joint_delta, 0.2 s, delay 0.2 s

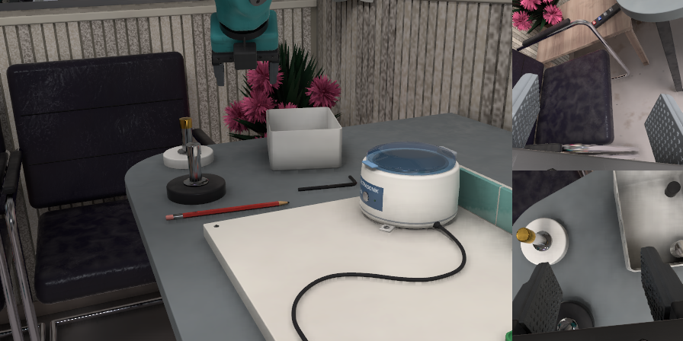R joints -16 64 58 9 31 135, 854 21 170, 41 49 -77, 77 -64 0, 70. L joints 10 31 144 -6 -58 114, 525 319 153, 89 -9 -45, -39 -68 -63, 94. Camera 305 -649 309, 60 72 -33, 76 -65 -4

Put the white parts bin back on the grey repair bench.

done
